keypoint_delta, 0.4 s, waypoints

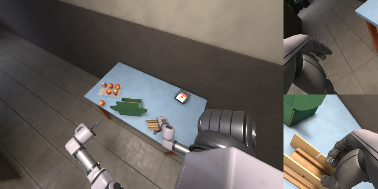R 147 873 242, 0 100 0, -6 0 100, 24, tips 15 27 124, 22 66 125, 5 67 125, -11 40 66, -27 37 60. L -395 789 172, 0 100 0, 86 0 -51, 96, tips 15 12 123, 26 -105 124, 5 -106 125, -16 -106 122, -40 -102 103. Base. Head -60 58. Camera 980, 0 85 52, 100 0 0

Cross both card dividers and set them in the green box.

R502503490497500495503500505t500499500i500500499m500500500r500500499l500500499 L500500500
